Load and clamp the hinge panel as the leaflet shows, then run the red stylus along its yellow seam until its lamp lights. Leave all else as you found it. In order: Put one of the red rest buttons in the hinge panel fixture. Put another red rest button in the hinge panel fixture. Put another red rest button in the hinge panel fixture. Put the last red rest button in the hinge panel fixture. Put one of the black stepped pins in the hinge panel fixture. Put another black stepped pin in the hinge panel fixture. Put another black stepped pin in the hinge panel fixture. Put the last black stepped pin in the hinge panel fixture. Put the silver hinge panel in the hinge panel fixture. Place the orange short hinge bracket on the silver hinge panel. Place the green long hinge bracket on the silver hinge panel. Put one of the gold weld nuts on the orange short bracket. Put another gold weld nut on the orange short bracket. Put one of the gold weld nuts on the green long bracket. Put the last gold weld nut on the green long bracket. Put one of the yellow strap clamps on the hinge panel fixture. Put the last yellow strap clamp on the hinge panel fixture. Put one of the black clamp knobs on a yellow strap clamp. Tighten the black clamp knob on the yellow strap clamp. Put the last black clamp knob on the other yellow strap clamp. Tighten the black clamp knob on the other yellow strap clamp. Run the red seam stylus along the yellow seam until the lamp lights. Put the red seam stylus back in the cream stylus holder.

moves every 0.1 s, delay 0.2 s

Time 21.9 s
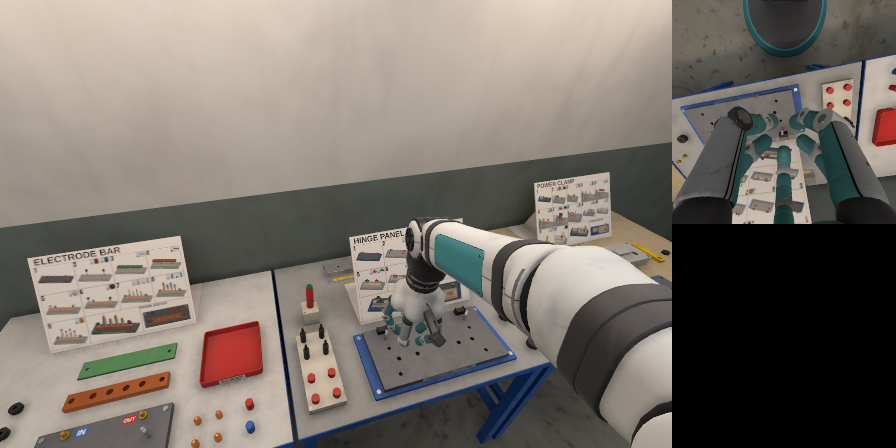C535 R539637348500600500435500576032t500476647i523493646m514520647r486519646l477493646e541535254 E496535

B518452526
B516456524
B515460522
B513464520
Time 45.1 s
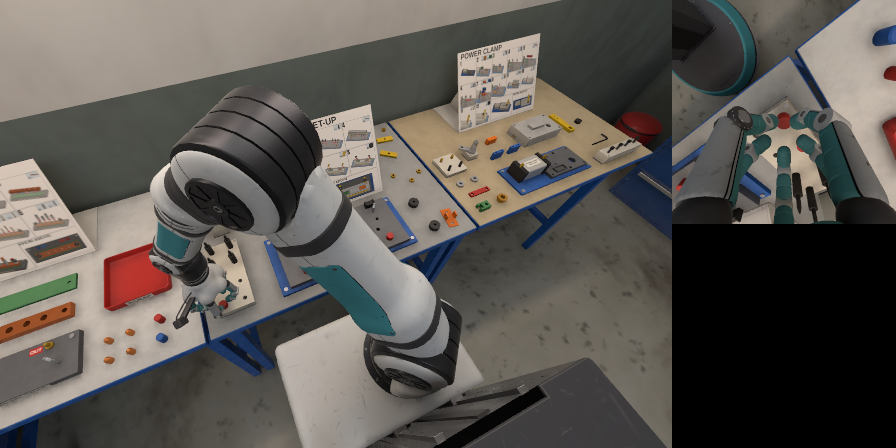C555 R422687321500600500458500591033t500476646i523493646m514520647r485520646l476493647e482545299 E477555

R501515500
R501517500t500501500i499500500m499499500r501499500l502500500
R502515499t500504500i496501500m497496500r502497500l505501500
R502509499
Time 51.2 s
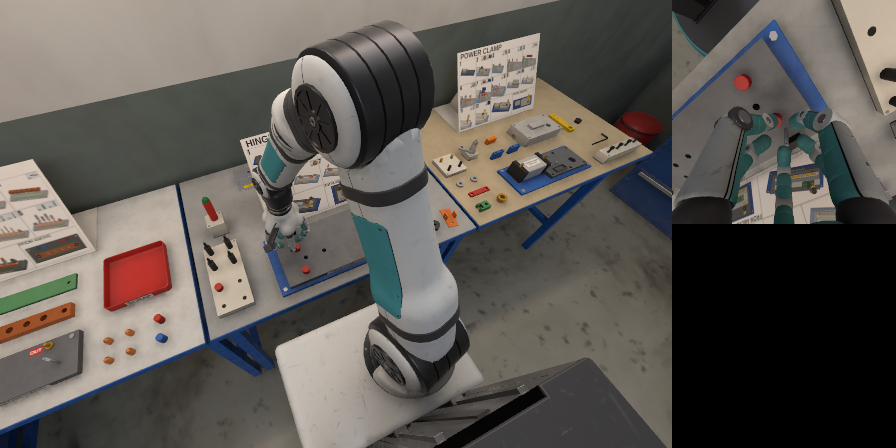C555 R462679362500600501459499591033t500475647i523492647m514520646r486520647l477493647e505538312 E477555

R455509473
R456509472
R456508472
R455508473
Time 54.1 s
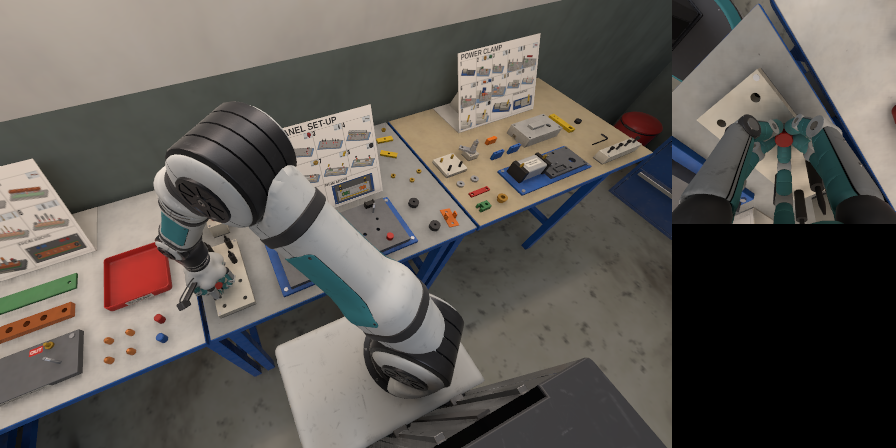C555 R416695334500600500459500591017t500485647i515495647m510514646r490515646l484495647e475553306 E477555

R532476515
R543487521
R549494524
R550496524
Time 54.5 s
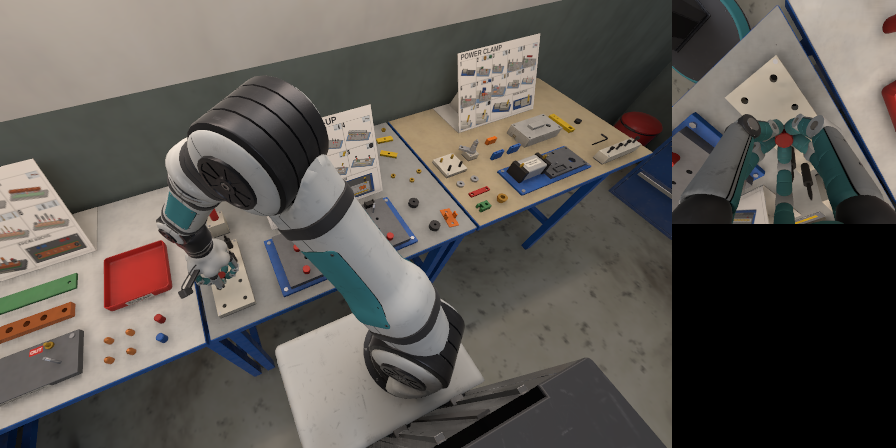C555 R424684338500600500459500591017t500485646i515495646m510514646r490515646l484495646e484545306 E477555

R550496524
R549496524
R549496525
R550496525
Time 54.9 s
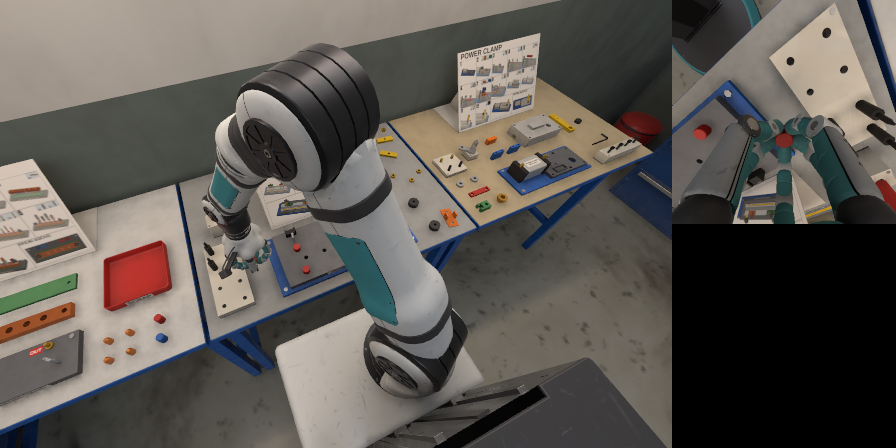C555 R444682348499600499459500591017t500485646i515495646m510514646r490515646l484495646e495540308 E477555

R550496524
R550496524
R550497524i488504493r506489494l512503493
R550497525
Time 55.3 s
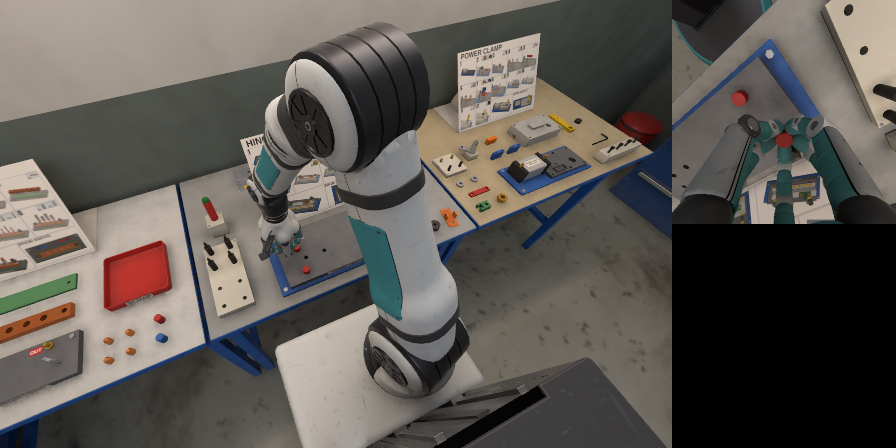C555 R465681359499600499459500591017t500485646i515495646m510514646r490515646l484495646e505537311 E477555

R550497525
R550497525
R550497525
R550497525
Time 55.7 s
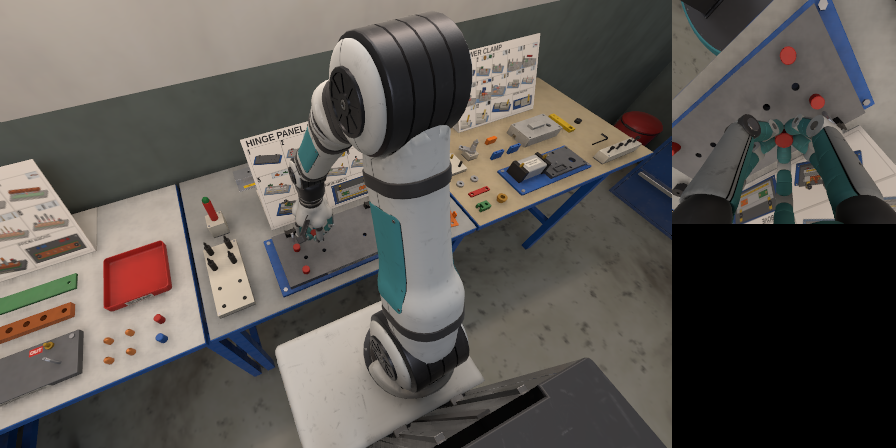C555 R486680370499600499459500591017t500485646i515495646m510514646r490515646l484495646e514536314 E477555

R550497525
R549498525
R549498525
R549499524
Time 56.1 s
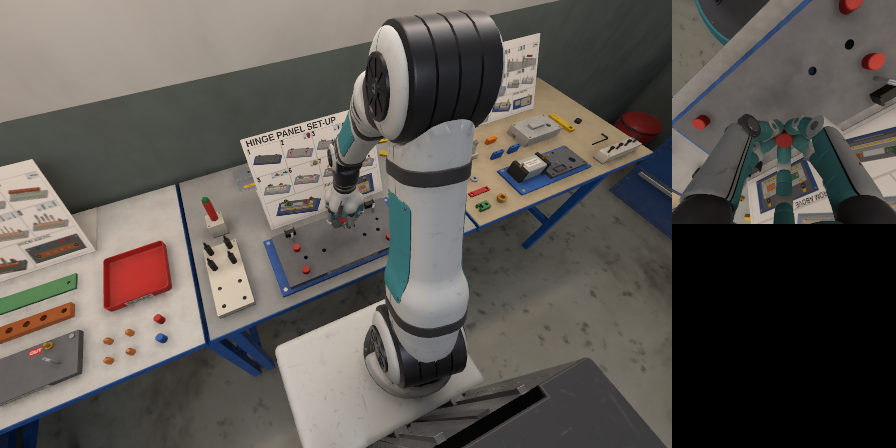C555 R506679380499600499459500591017t500485646i515495646m510514646r490515646l484495646e521537318 E477555

R544504521
R536511518
R522516511
R510518505
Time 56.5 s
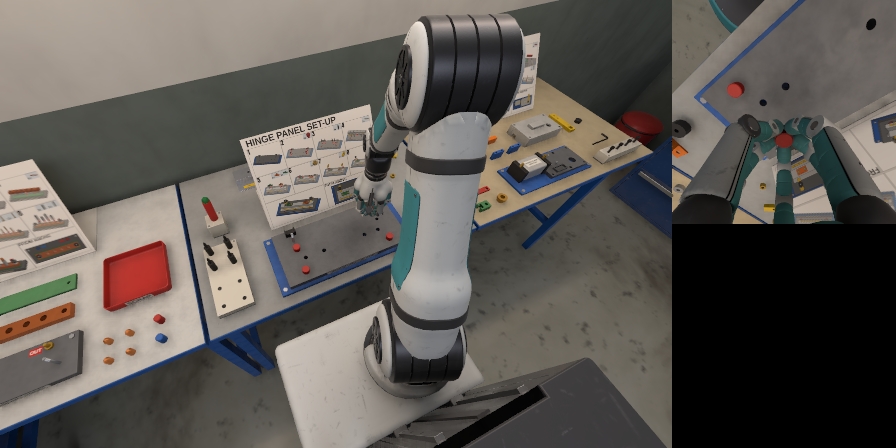C555 R526679391499600499459500591017t500485646i515495646m510514646r490515646l484495646e529540324 E477555

R503512500
R501503499501500500500
Ri488505493m493491494
hold
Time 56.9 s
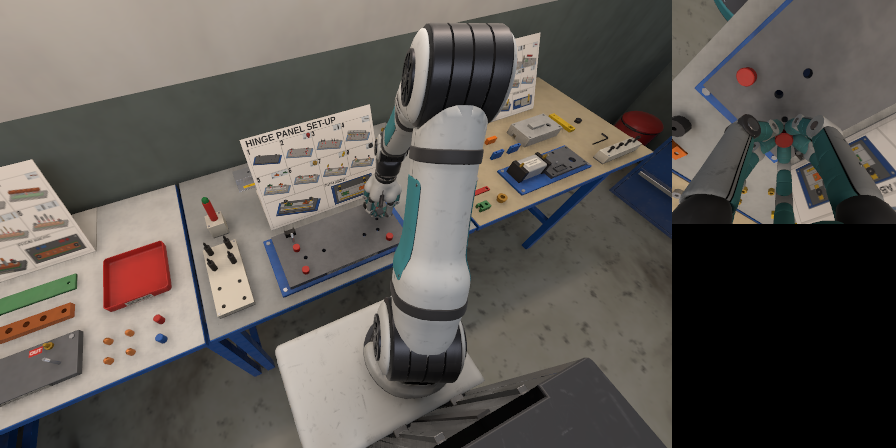C555 R532686394500600499459501591017t500485646i515495646m510514646r490515646l484495646e531544330 E477555

hold
hold
R499499499
hold
hold
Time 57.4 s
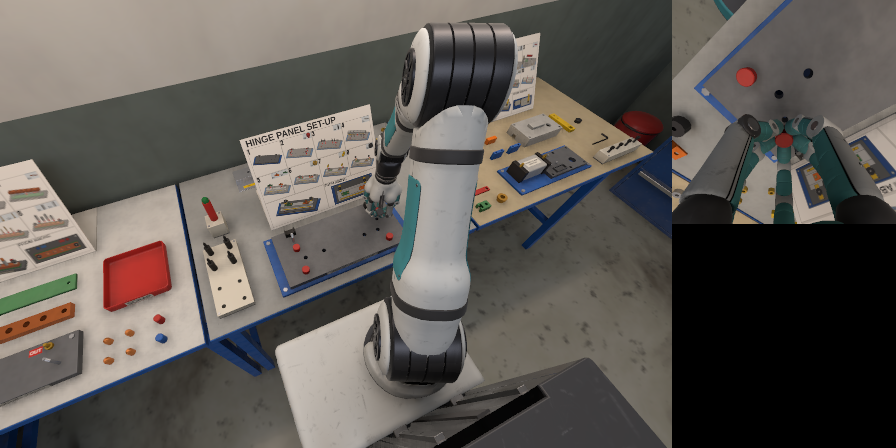C555 R532686394500600500459500591017t500485646i515496646m510514646r490515646l484495646e531544330 E477555

R500500499
hold
hold
R500503499
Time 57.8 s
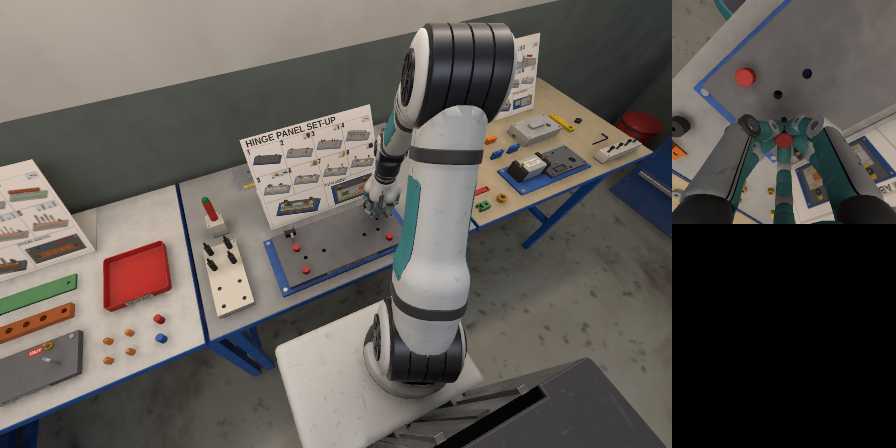C555 R532686394500600500459500591017t500485646i515496646m510514646r490515646l484495646e531544330 E477555

R500507499
R501510499
R501511499
R501510499
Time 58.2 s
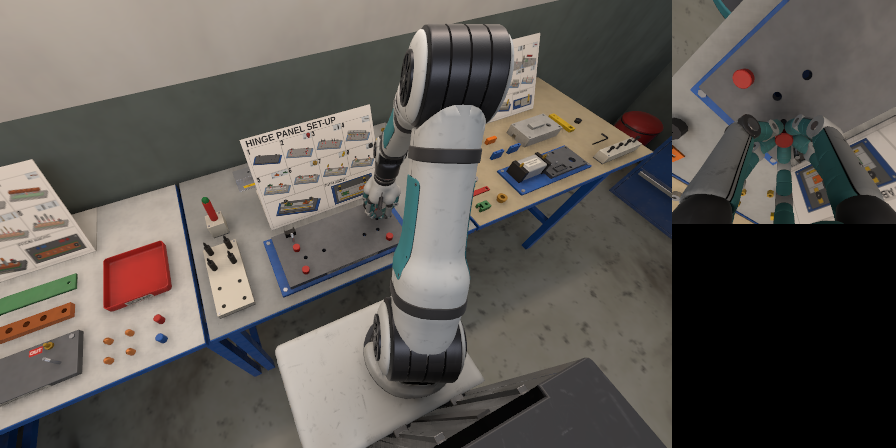C555 R532688394500600500459500591017t500485646i515496646m510514646r490515646l484495646e531545332 E477555

R500508499
R500508499
R500507499i488503493m493491495
R500504499
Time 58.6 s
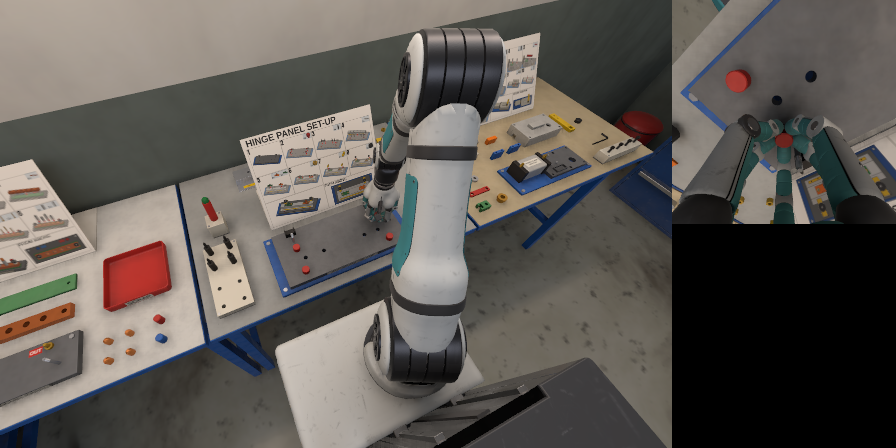C555 R532693394500600500459500591017t500485646i515496646m510514646r490514646l484495646e531547334 E477555

hold
hold
Rt500506497i491503495m495493496r505491495l510502495
R500499499t500502499i497501499m498498499r502497499l503501499
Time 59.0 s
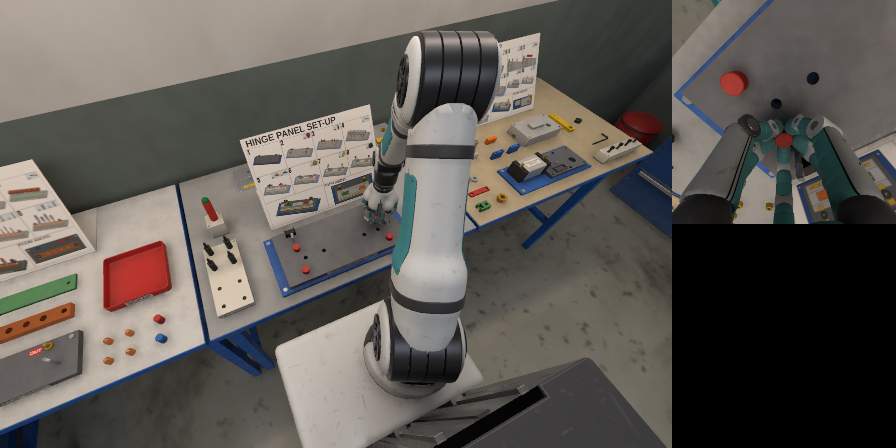C555 R532695394500600500459500591017t500485647i514495646m510514646r489514646l484495646e531548336 E477555

Rt500499500i501500500m500501500r500501500l499500500
hold
Rm501501499r500501499
R501499499t500499500i501500500r499501500l500500499
Rt500497500i503499500m502502500r498502500l498499500
Rt500492500i507497500m504505501r496505500l493497500
Rr497504500l494498500
Rt500496500m502502500r498502500l497499500
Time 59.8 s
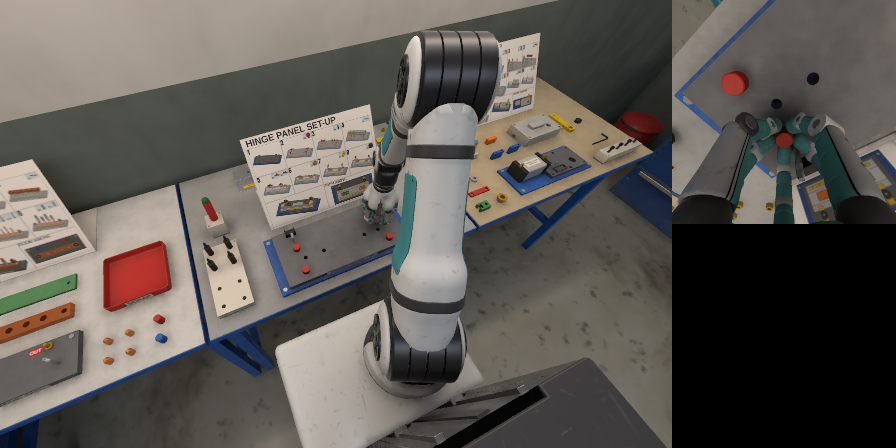C555 R532695394500600500459500591024t500481647i517495647m511517646r487517647l481494647e531548336 E477555

Rr501500500
Ri501500500r501499500
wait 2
R501490499
R500480499t500501500i499500500m500499500r500499500l501500500
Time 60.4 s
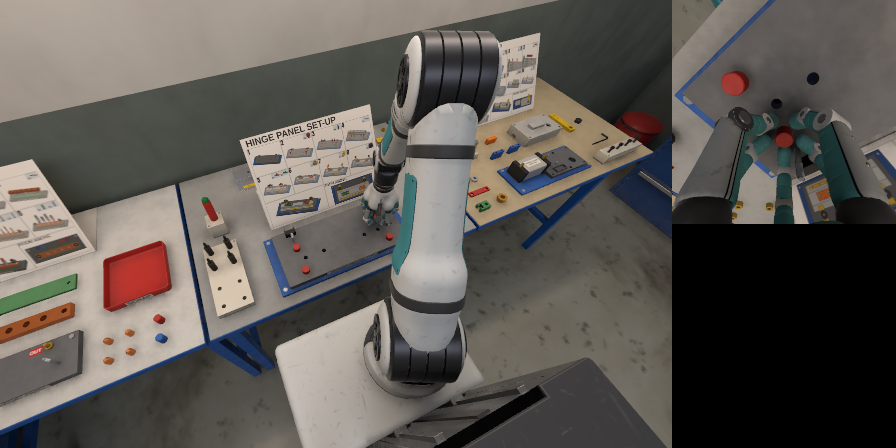C555 R532694394500600500459500591032t500476647i523492647m514519646r486520647l477493647e531548336 E477555

R497467498
R492461495
R479467491500499500500
R466480488
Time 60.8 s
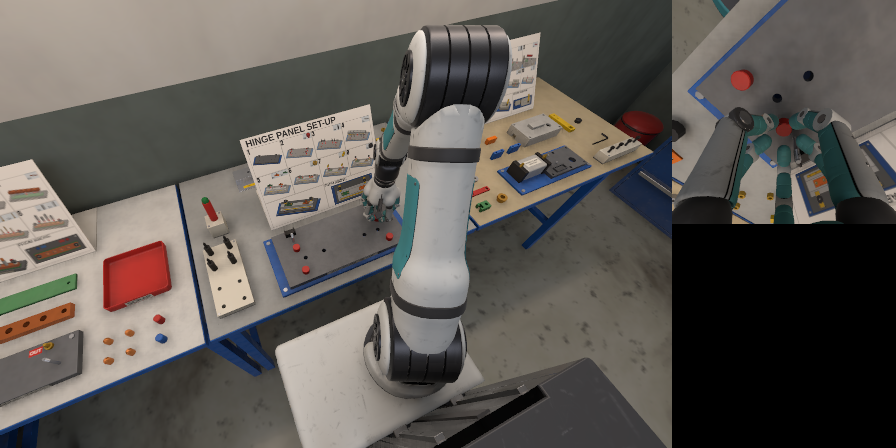C555 R532687393500600500459500591031t500476647i523492647m514519646r486519647l477493647e531544330 E477555

R456490485499499500500
R452496483499499500500
R451498482500498500500
R451498482
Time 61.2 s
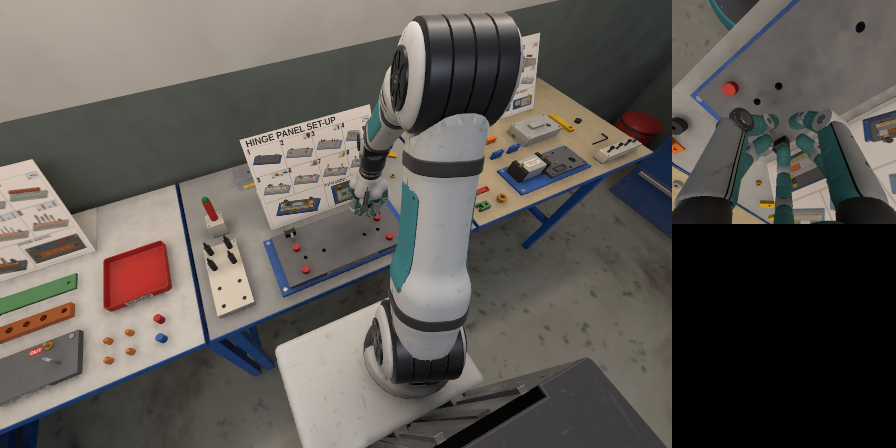C555 R518677389500600500458500591031t500477647i522492647m514518646r486519647l478493647e526538321 E477555

R451498482500498501500
R451498482
R451498482
R451498483500499501500
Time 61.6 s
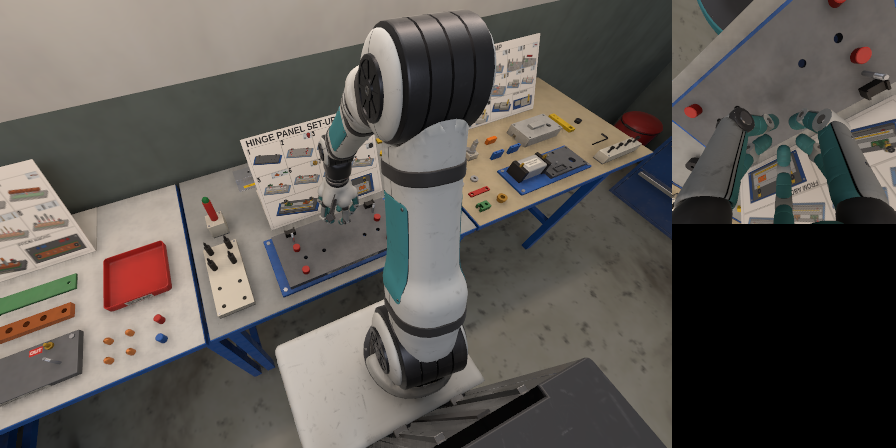C555 R497676382501600500456500590031t500477647i522492647m514518646r486519647l478493647e518537317 E477555

R451498483500498501500
R451498483
R451498482499498501500
R451498482
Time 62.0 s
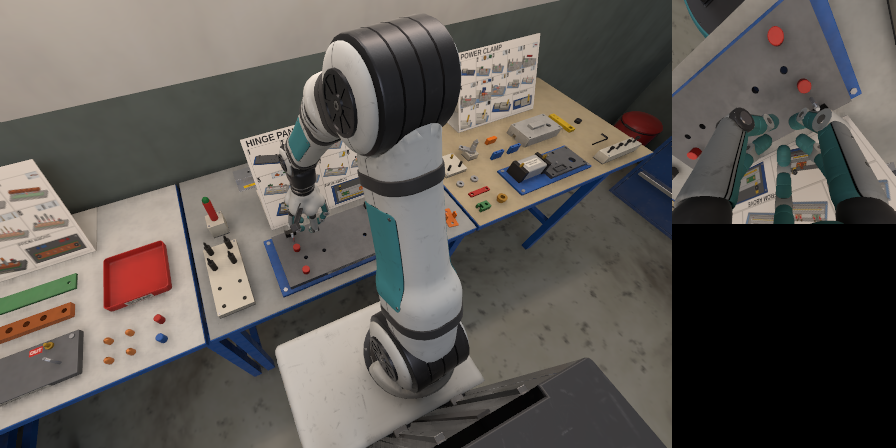C555 R476676374501600500454500589031t500477647i522492647m514518646r486519647l478493647e510538315 E477555

R452498483500499501500
R452498483500499501500
R452498483500498501500
R451499482
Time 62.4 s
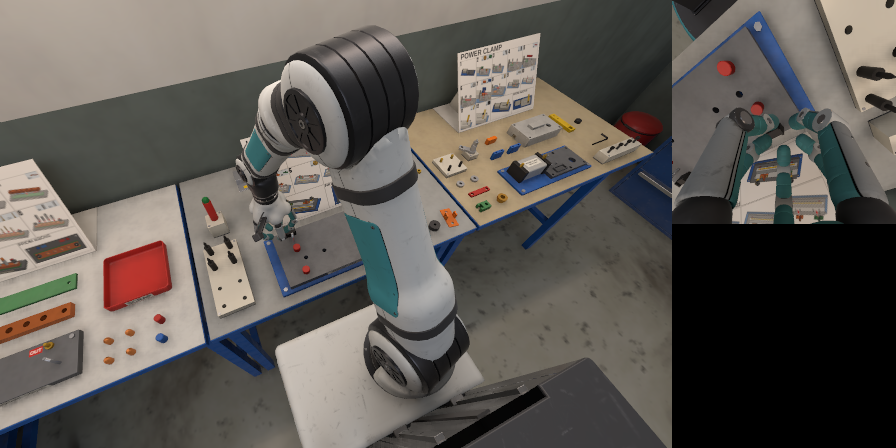C555 R454675367501600500452500588031t500477647i522492647m514518646r486519647l478493647e501540313 E477555

R452501483500499501500
R455503484
R466505488500499501500
R479505491
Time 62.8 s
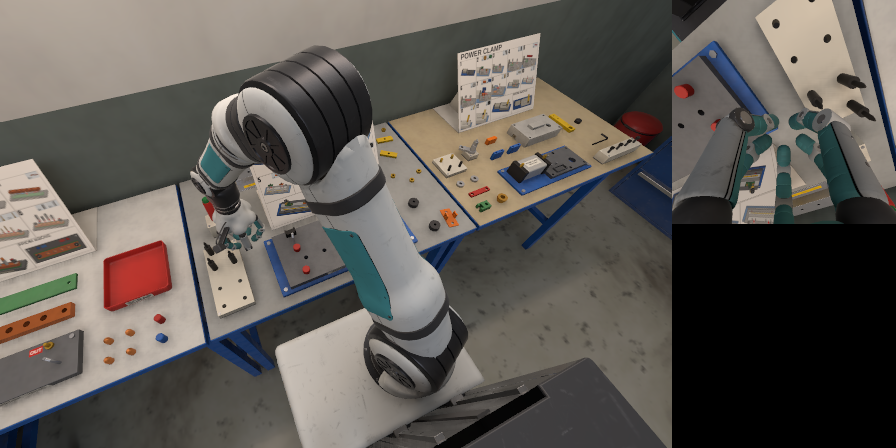C555 R433675359501600500450500587031t500477647i522492647m514518646r486519647l478493647e491544312 E477555

R491502496
R498500499
hold
hold
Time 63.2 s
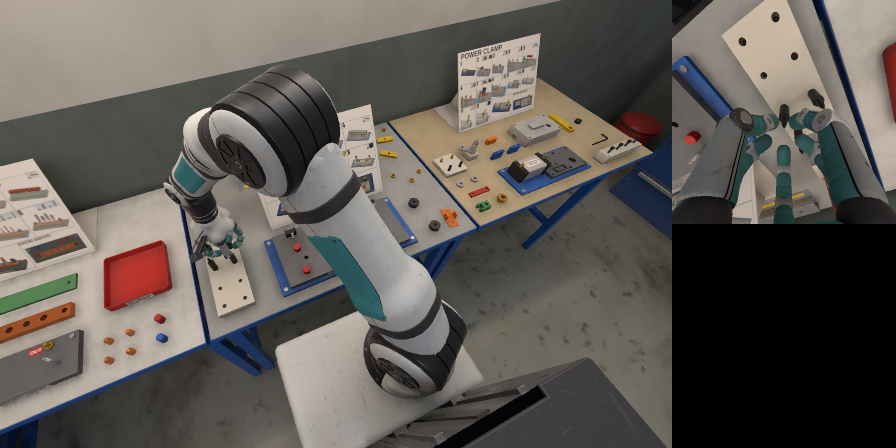C555 R422678355500600500450500586031t500477647i522492647m514518646r486519647l478493647e485547312 E477555

hold
hold
hold
R502498500
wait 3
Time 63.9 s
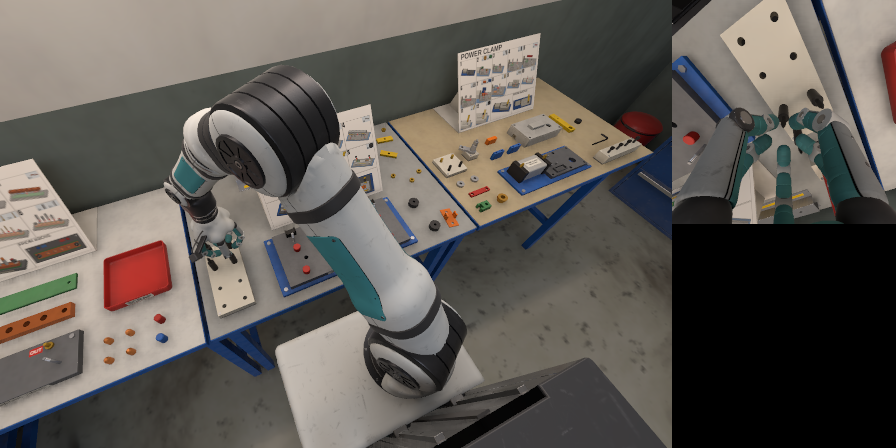C555 R422677356500600500450500586031t500477647i522492647m514518646r486519647l478493647e485547312 E477555

R502507499500499500500
R502515499
R501526499
R501531499500500500500t500502500i499501500m499499500r501499500l501501500
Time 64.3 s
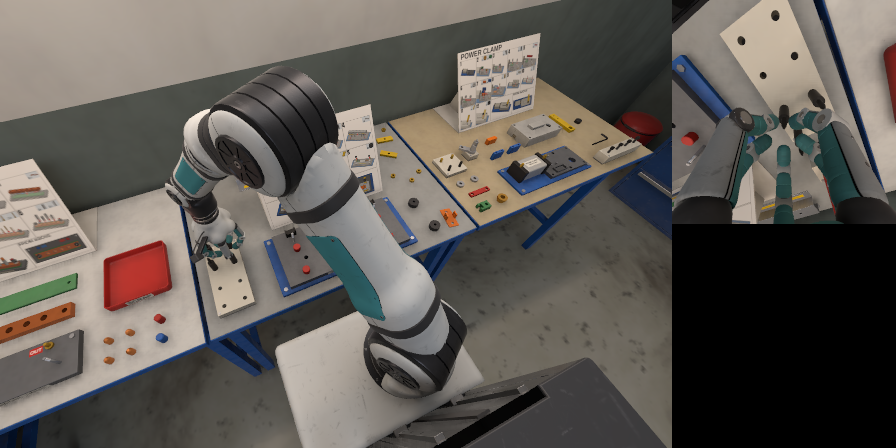C555 R422680355500600500449500586031t500477647i522492647m514518646r486519647l478493647e485548312 E477555

R501526499t500506500i495502500m497496500r503496500l504502500
R501516500l505502500
R501507500t500506500i495502500m497496500r503496500l505501500
R502502499t500506500i495502500m497496500r503496500l505501500
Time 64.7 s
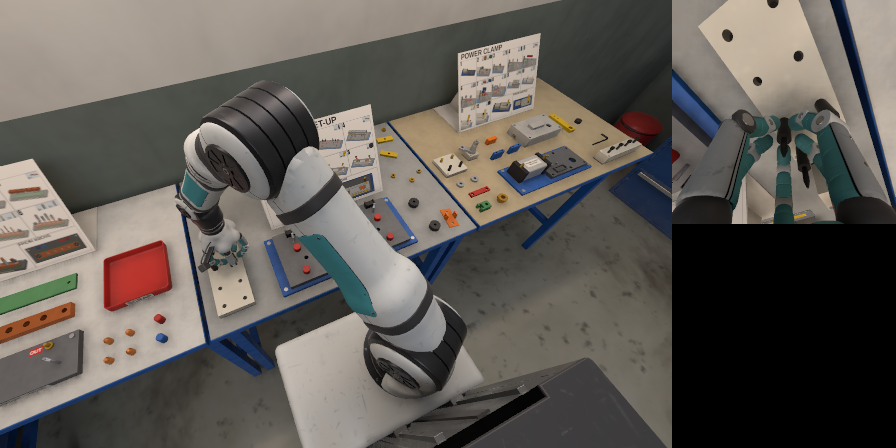C555 R422691355500600500449500586025t500480647i520494647m513517647r487517647l480494647e480553315 E477555

Rt500506500i495502500m497496500r503496500l505501500
Rt500506500i495502500m497496500r504496500l505502500
Rt500500499i494502500m499500500r501499500l505502500
Rt500504498i496501498m497496498r503496498l503501498
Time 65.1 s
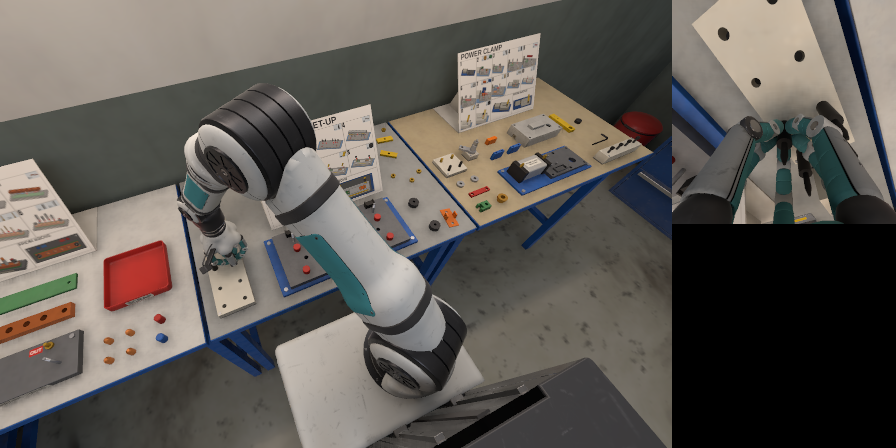C555 R422692355500600500449500586016t500486648i515495647m510513647r490513647l485495647e479554316 E477555

R501498500t500508495i492502494m494492494r506492494l508502495
R501490500t500511494i488504491m492488492r508488492l512504492
R503480500t500511494i487504492m491488492r509488491
R511470500i488504493r509489492
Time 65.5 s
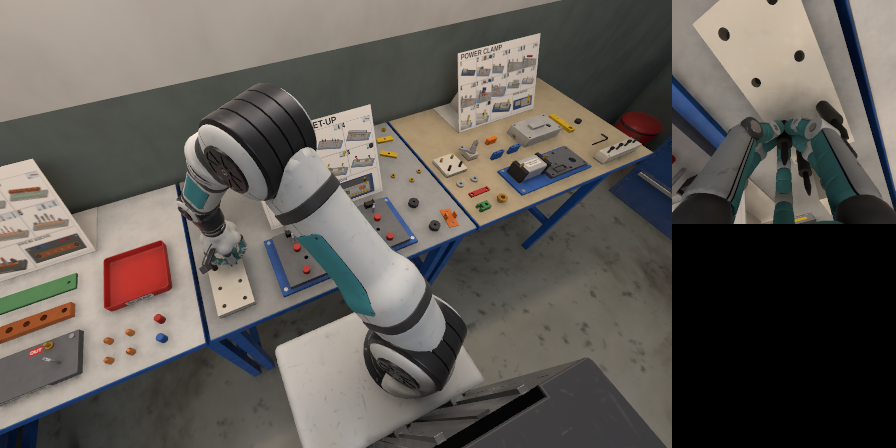C555 R422692355500600500449500586014t500487647i514496647m509513647r491512647l486495647e479554316 E477555

R521466502
R536474504
R549486506
R555493507
